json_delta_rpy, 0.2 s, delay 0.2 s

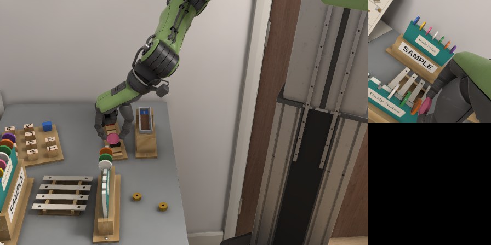R 353 -448 186, 3 -5 -100, 53 -84 6, 16, tips 15 24 124, 15 65 125, 7 45 63, -10 43 55. Base. Camera 1094 18 787, -78 -30 -54, -38 92 5

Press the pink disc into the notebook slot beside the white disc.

{"arm": {"position": {"x": 24.0, "y": 5.3, "z": -13.1}, "rotation": {"roll": 2.0, "pitch": 1.1, "yaw": -0.8}, "grip": 0.01}}
